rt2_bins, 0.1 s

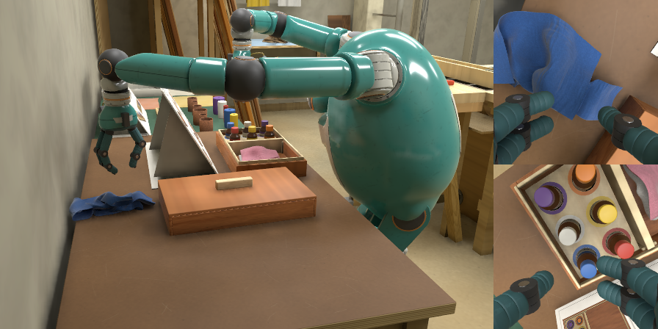R 412 -110 180, 0 -1 -100, 9 100 -1, 35, tips 0 -27 145, 12 25 146, -12 26 146. L 622 387 110, 1 1 -100, -65 -76 -1, 36, tips 0 27 145, 12 -26 147, -12 -26 146. Base. Camera 166 1400 502, 14 -93 -34, -99 -15 0

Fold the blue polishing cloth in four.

0 128 128 128 128 128 128 183 128 128 128 128 128 128 128 128 128 129 127 127 128 128 127 182 128 128 128 128 129 128 128 129 128 128 128 128
